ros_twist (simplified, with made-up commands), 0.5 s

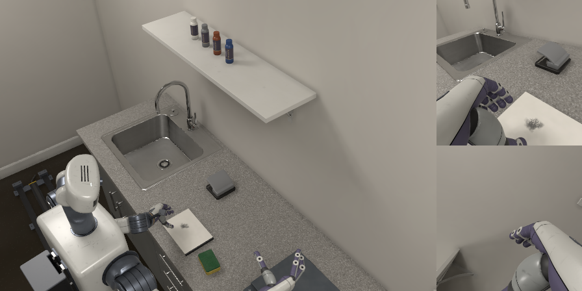R 405 -466 541, 65 75 11, 75 -66 -2, 96, tips 15 -12 123, 21 106 124, 4 106 125, -13 107 122, -28 104 102. L 432 156 102, 48 -22 -85, -58 -81 -11, 57, tips 15 -11 125, 21 -83 125, 4 -83 125, -12 -83 122, -27 -86 109. Base. Camera -139 -885 1572, 47 57 -67, 74 -67 -4

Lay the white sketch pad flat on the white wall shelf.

right_twist: {linear: {x: 0.000, y: 0.000, z: 0.000}, angular: {x: 0.00, y: 0.00, z: 0.00}}
right_gripper: {position: 0.096}
right_thumb: {thumb_x: 0.000, thumb_y: 0.000, thumb_z: 0.000}
right_index: {index_x: 0.000, index_y: 0.000, index_z: 0.000}
right_middle: {middle_x: 0.000, middle_y: 0.000, middle_z: 0.000}
right_ring: {ring_x: 0.000, ring_y: 0.000, ring_z: 0.000}
right_little: {little_x: 0.000, little_y: 0.000, little_z: 0.000}
left_twist: {linear: {x: 0.131, y: -0.052, z: -0.026}, angular: {x: 0.00, y: 0.00, z: 0.00}}
left_gripper: {position: 0.057}
left_thumb: {thumb_x: 0.000, thumb_y: 0.000, thumb_z: 0.000}
left_index: {index_x: 0.000, index_y: 0.000, index_z: 0.000}
left_middle: {middle_x: 0.000, middle_y: 0.000, middle_z: 0.000}
left_ring: {ring_x: 0.000, ring_y: 0.000, ring_z: 0.000}
left_little: {little_x: 0.000, little_y: 0.000, little_z: 0.000}
cmd_vel: {linear: {x: 0.000, y: 0.000}, angular: {z: 0.000}}
